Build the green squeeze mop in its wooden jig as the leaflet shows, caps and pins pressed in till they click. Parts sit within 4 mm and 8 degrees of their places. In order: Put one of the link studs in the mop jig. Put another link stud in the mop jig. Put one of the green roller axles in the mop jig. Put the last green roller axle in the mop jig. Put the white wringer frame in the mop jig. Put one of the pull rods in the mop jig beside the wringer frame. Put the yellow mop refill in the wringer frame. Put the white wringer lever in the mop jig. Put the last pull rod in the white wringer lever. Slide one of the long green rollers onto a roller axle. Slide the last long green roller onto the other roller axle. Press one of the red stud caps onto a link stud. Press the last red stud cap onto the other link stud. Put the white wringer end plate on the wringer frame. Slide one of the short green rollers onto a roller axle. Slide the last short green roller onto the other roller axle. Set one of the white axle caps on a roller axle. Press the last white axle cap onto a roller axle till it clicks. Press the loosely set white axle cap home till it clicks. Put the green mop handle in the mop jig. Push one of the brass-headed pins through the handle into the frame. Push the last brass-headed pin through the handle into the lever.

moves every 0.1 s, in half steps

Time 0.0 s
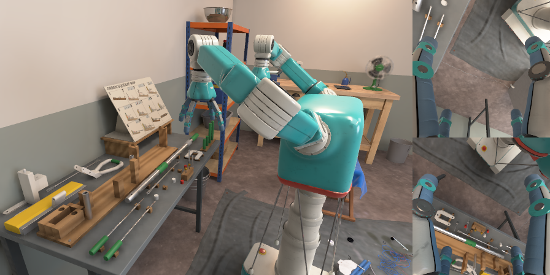C522 R558554502500600500449500414126t500427623i572500623m500572623r428500623e592514564 L497560421500600500551500586126t500573623i573500623m500427623r427500623e532530362

R502498500 L502498500t500499500i499500500m500501500r501500500
L502492498t500491500i491500500m500509500r509500500
L502484498t500488500i488500500m500512500r512500500
L500486500t500489500i489500500m500511500r511500500
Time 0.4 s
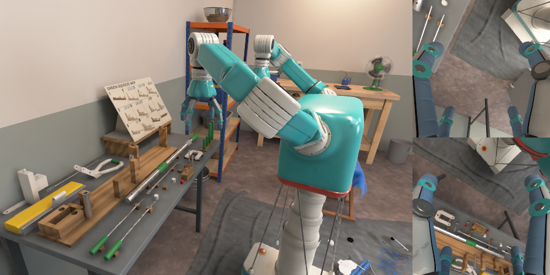C522 R558554502500600500449500414126t500427623i572500623m500572623r428500623e592514564 L497558421500600500551500586113t500563623i563500624m500437624r437500624e532530363

L500492500t500492500i489500500m500511500r511500500
R500498498 Lt500494500i489500500m500511500r511500500
Lt500495500i489500500m500511500r511500500
Lt500495500i489500500m500511500r511500500
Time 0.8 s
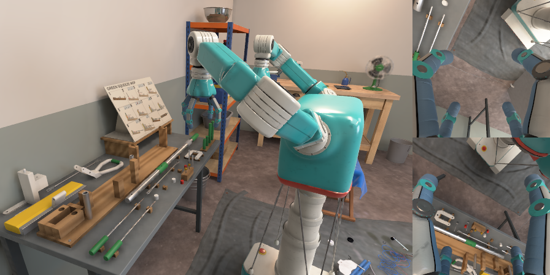C522 R558554502500600500448500414126t500427623i572500623m500572623r428500623e592514564 L497558421500600500551500586093t500555624i551500623m500449623r449500623e531530363

Lt500494500i489500500m500511500r511500500
Lt500492500i489500500m500511500r511500500
L502496498t500492500i488500500m500512500r512500500
Lt500491500i488500500m500512500r512500500
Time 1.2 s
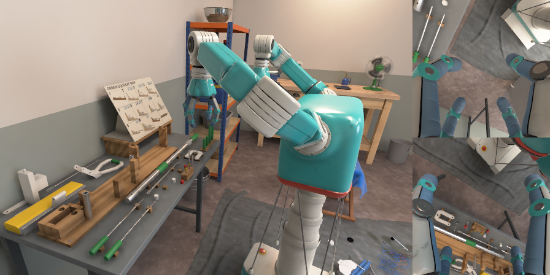C522 R558554502500600500448500414126t500427623i572500623m500572623r428500623e592514564 L497558421500600500551500586072t500547624i538500624m500462624r462500624e531530363

Lt500492500i488500500m500512500r512500500
Lt500489500i487500500m500513500r513500500
Lt500488500i488500500m500512500r512500500
Lt500487499i494500499m500506499r506500499
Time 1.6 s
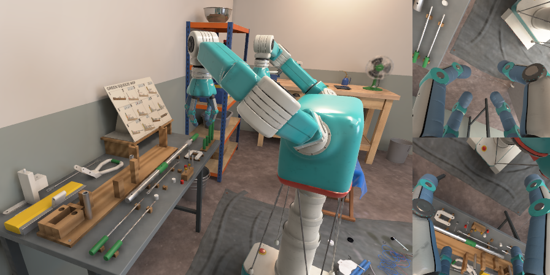C522 R558554502500600500449500414126t500427623i572500623m500572623r428500623e592514564 L497558421500600500551500586045t500534624i525500624m500475624r475500624e532530363

R502492498e491508502 L502490498t500487499i495500499m500505499r505500499
R502478498e479514502 L502478498t500495498i491500497m500509497r509500497e494492499
R502462498e473508501 L502462498t500486494i476500488m500524488r524500488e488486500
R502450500e476496498 L502452498t500497500i499500500m500501500r501500500e487476502
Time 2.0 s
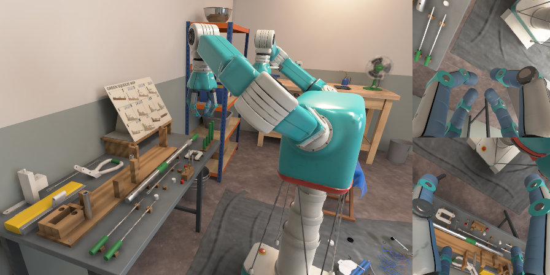C522 R558548502500600500449500414126t500427623i572500623m500572623r428500623e588516564 L497552421500600500551500586018t500521620i510500618m500490618r490500618e530528363

R502448498e483488495 L502446498500500502500t500488496i487500493m500513493r513500493e489470504
R502454498e487484494 L502450498t500504504i513500506m500487506r487500506e491470502
R500458500e489482496 L500458500t500503502m500490504e491470502
R500458500e489482496 L500458500t500505503e491472502
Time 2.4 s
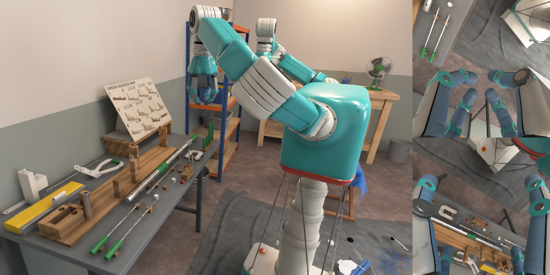C522 R558538502500600500448500414126t500427623i572500623m500572623r428500623e585512563 L497542421500600500551500586026t500521623i518500622m500482622r482500622e528521364

R500464500e489486496 L500462500e489476502
R502478500e486494499 L502476500e492482499
R502492498e490504500 Le494494499
Re494506497
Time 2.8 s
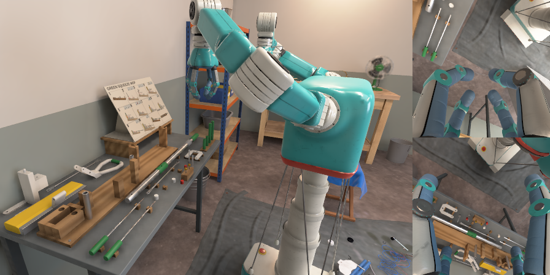C522 R558535502500600500448500414126t500427623i572500623m500572623r428500623e583511563 L497538422500600500551500586030t500522623i522500623m500479623r478500623e526517364

L500498498
hold
hold
B500500503
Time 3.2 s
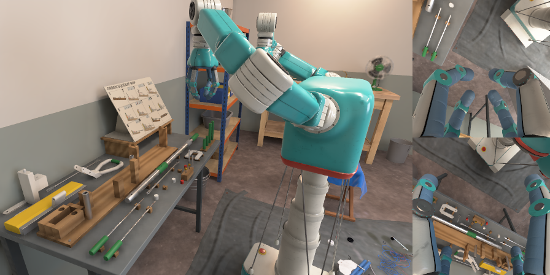C522 R558534502500600500448500414126t500427623i572500623m500572623r428500623e583511563 L497538421500600500551500586030t500522623i522500623m500479623r478500623e526518364

B500500513
B500500530
R503496496 L505496495 B500501546
B500502557
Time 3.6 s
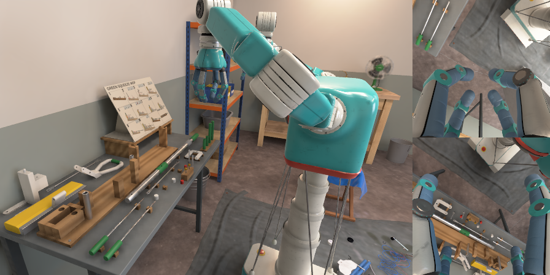C522 R556534497500600500457500410126t500427623i572500623m500572623r428500623e576511560 L503538410500600500543500590030t500522623i522500623m500479623r478500623e535518358

B500504564
B500505569
L502498498500498500500 B501507569
R502498498 B501509562
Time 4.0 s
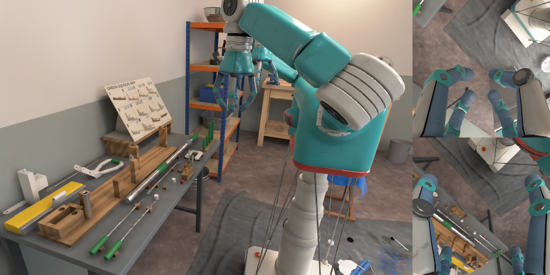C522 R552534484500600500476500403126t500427623i572500623m500572623r428500623e560511551 L519538389500600500523500597030t500522623i522500623m500479623r478500623e561518344

L498498500 B500511550
B499513538
B500514526
L500496502
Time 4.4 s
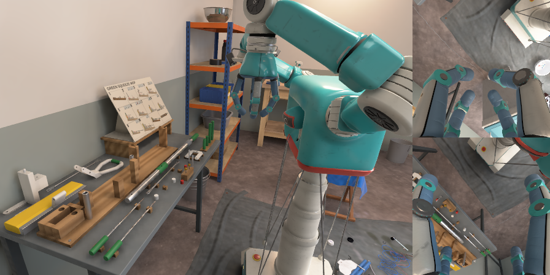C522 R551534478500600500486500401126t500427623i572500623m500572623r428500623e550511544 L527538380500600500513500599030t500522623i522500623m500479623r478500623e576518339

R500498502 L497498504500502500500 B501516502
B503516500
B506516500
B508517497
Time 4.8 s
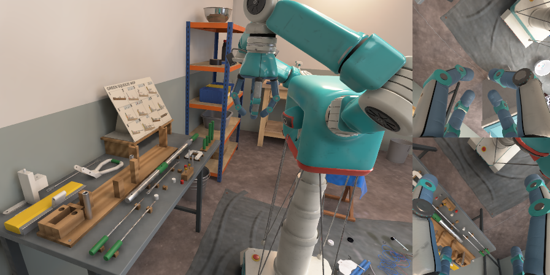C522 R550534478500600500488500401126t500427623i572500623m500572623r428500623e549511543 L527538379500600500512500599030t500522623i522500623m500479623r478500623e577518338

B510517493
L504496499 B511517491
B512517490
B513517490
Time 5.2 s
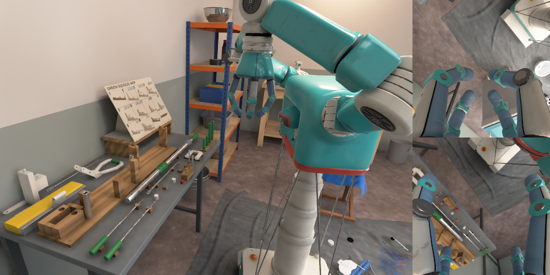C522 R546534478500600500489500401126t500427623i572500623m500572623r428500623e544511543 L524538379500600500511500599030t500522623i522500623m500479623r478500623e575518339

B513517488
L502498500 B512517485
B511517485
B509517485
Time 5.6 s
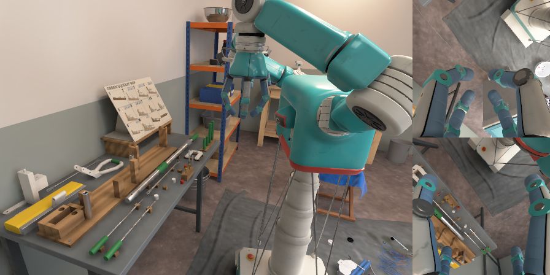C522 R542534478500600500489500401126t500427623i572500623m500572623r428500623e540511543 L520538379500600500511500599030t500522623i522500623m500479623r478500623e572518339

B508517486
R504496499
hold
L504496501
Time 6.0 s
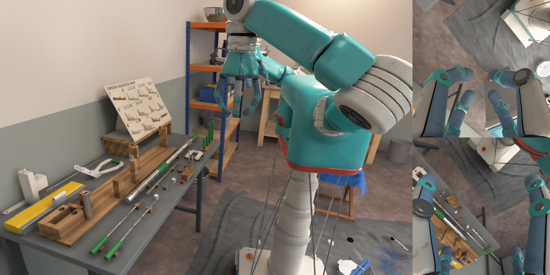C522 R542534479500600500486500401126t500427623i572500623m500572623r428500623e541511545 L517538381500600500514500599030t500522623i522500623m500479623r478500623e567518340

R504498501
R502498500
hold
hold
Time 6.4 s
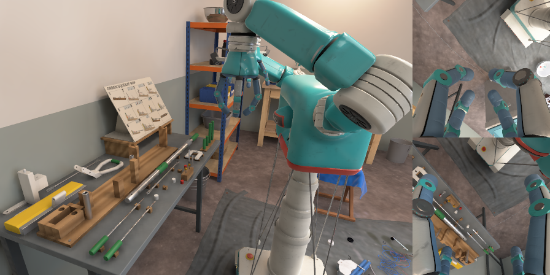C522 R542534480500600500486500401126t500427623i572500623m500572623r428500623e541511545 L517538381500600500514500599030t500522623i522500623m500479623r478500623e567518340

hold
B500500500
hold
hold
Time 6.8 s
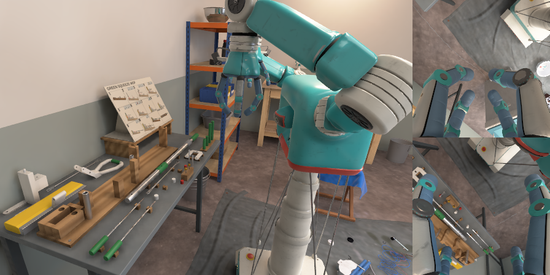C522 R543534479500600500486500401126t500427623i572500623m500572623r428500623e541511545 L518538381500600500514500599030t500522623i522500623m500479623r478500623e568518340

hold
hold
hold
hold
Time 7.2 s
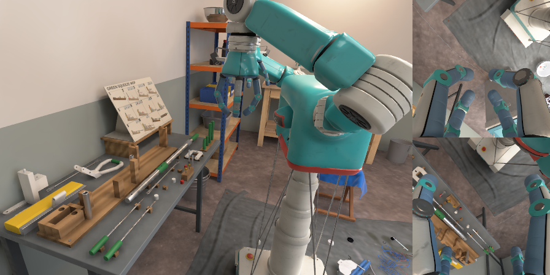C522 R542534479500600500486500401126t500427623i572500623m500572623r428500623e541511545 L518538381500600500514500599030t500522623i522500623m500479623r478500623e567518340

hold
hold
hold
hold
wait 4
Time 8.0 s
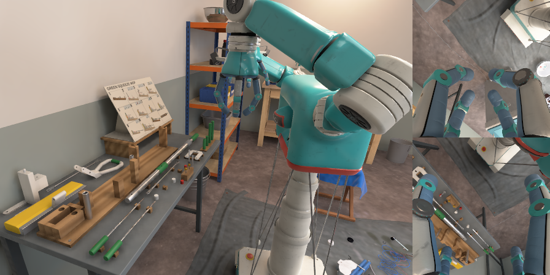C522 R542534480500600500486500401126t500427623i572500623m500572623r428500623e541511545 L517538381500600500514500599030t500522623i522500623m500479623r478500623e567518340

hold
B508500500
B519500500
B524500498
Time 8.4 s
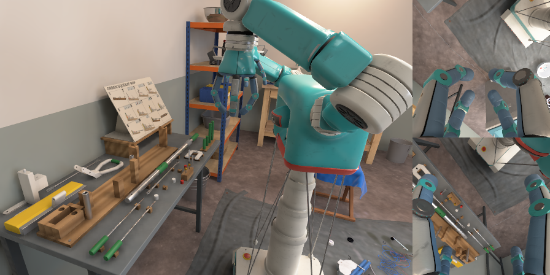C522 R537534479499600500487500401126t500427623i572500623m500572623r428500623e536511545 L514538381499600500513500599030t500522623i522500623m500479623r478500623e564518340

B520499496
hold
B501499500
B500499507
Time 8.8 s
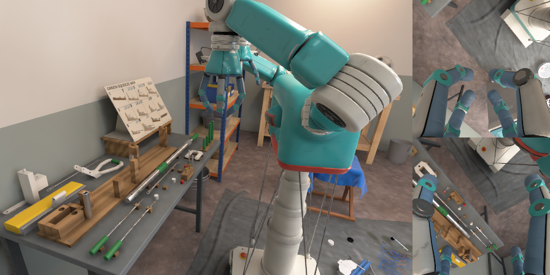C522 R534534481499600500486500401126t500427623i572500623m500572623r428500623e532511546 L509538382500600500514500599030t500522623i522500623m500479623r478500623e558518341

B501499513
B500499517
B500499519
B500500519
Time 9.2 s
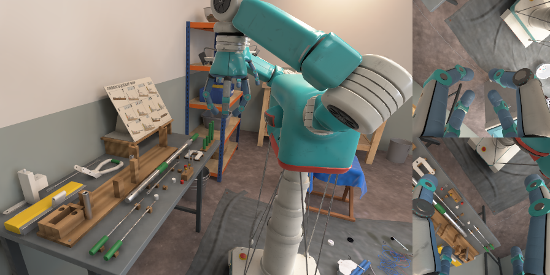C522 R533534478500600500490500400126t500427623i572500623m500572623r428500623e530511544 L512538379500600500510500600030t500522623i522500623m500479623r478500623e563518340

B500500518
B500501517
B500500518
B500500517
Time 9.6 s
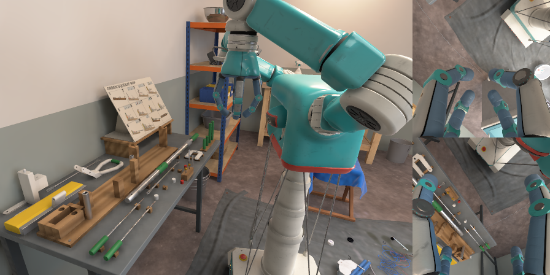C522 R534534475499600500494500400126t500427623i572500623m500572623r428500623e527511541 L517537376499600500506500600030t500522623i522500623m500479623r478500623e568518338

B500500514
B501499511
hold
hold
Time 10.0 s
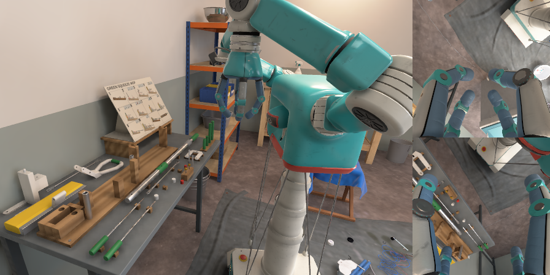C522 R533534474500600500495500400126t500427623i572500623m500572623r428500623e526512540 L517538374500600500505500600030t500522623i522500623m500479623r478500623e569518337

hold
hold
hold
hold
